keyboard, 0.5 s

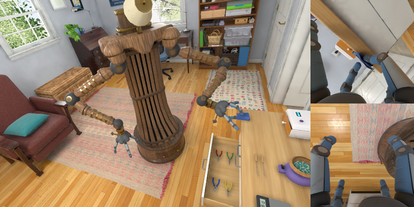R -431 1116 946, 0 100 0, 92 0 39, 195, tips 0 -110 179, 109 0 179, 0 109 179, -109 0 179. L 482 841 893, 87 35 -35, -32 94 13, 18, tips 0 19 179, 146 0 157, 0 -19 179, -145 0 158. Camera 1632, -9 58 81, 99 16 0

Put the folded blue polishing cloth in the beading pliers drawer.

L> a2 r2 w1 x18 thumb 0 -8 0 middle 0 8 0
